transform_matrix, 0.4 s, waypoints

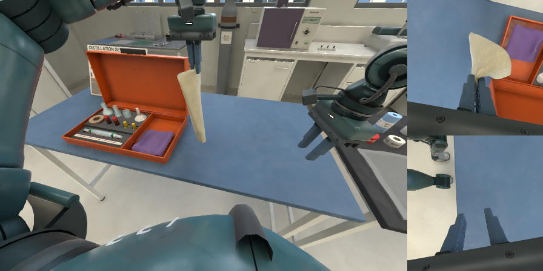R 405 -189 178, -3 14 -99, 97 23 0, 31. L 526 148 315, 0 -5 -100, 2 100 -5, 4. Base. Head 14 44. Camera 109 20 458, 70 17 -69, 24 -97 0
right matrix: -0.229 0.973 -0.029 0.405 0.963 0.231 0.138 -0.189 0.141 0.003 -0.990 0.178; gripper: 0.031
left matrix: -1.000 0.019 -0.002 0.526 0.019 0.999 -0.045 0.148 0.001 -0.045 -0.999 0.315; gripper: 0.004
base: 0.000 0.000 0.000
head: 0.245 0.768

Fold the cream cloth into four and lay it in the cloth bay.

left gripper: 0.006
head: 0.244 0.768
